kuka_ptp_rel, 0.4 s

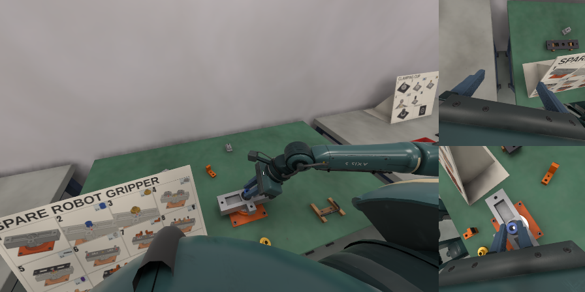R joints 65 78 -90 134 -105 47 -14, 331 -196 969, 18 46 -87, 93 -36 1, 22. L joints 134 123 -108 120 -91 90 -17, 305 498 1113, 47 -15 -87, -29 -96 0, 110. Torso joints 490. Base. Head -17 43. Camera 109 -24 1424, 70 -22 -68, -29 -96 0

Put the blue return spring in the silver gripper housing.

R: PTP_REL {A1 -0.26, A2 -0.10, A3 -0.10, A4 -0.85, A5 0.78, A6 0.05, A7 -0.95}
R: GRIP(1.3)
